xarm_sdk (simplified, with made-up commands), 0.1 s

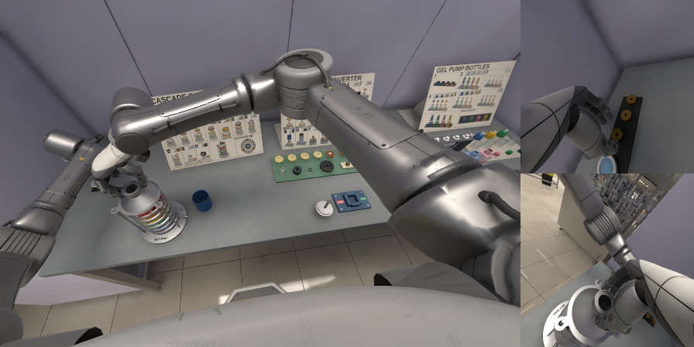R 460 295 1035, -1 0 -100, -22 98 0, 40, tips 14 22 134, 26 78 135, 8 77 135, -11 47 60. L 722 584 854, 0 0 -100, -65 -76 0, 37, tips 14 -24 134, 25 -77 136, 6 -76 136, -11 -43 72. Base. Camera 129 -8 1488, 58 -10 -81, -16 -99 0
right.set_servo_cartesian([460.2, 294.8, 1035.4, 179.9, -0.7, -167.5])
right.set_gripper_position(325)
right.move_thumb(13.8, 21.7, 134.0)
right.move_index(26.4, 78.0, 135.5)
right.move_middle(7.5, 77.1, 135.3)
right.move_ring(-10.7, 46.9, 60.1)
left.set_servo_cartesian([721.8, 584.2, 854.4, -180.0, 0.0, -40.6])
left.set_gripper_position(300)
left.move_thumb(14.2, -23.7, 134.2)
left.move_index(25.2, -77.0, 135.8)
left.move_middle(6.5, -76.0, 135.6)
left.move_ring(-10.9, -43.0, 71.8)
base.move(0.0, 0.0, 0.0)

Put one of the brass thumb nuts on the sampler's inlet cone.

right.set_servo_cartesian([459.3, 294.6, 1034.6, 179.9, -0.7, -167.5])
right.set_gripper_position(200)
right.move_thumb(10.8, 43.7, 129.0)
right.move_index(24.7, 67.0, 133.3)
right.move_middle(6.5, 67.1, 132.3)
right.move_ring(-10.7, 47.0, 60.1)
left.set_servo_cartesian([721.8, 583.4, 852.7, -180.0, 0.0, -40.6])
left.set_gripper_position(179)
left.move_thumb(16.1, -33.7, 134.2)
left.move_index(25.2, -71.0, 135.8)
left.move_middle(6.5, -71.1, 135.6)
left.move_ring(-10.9, -43.0, 71.7)
base.move(0.0, -0.1, 0.0)
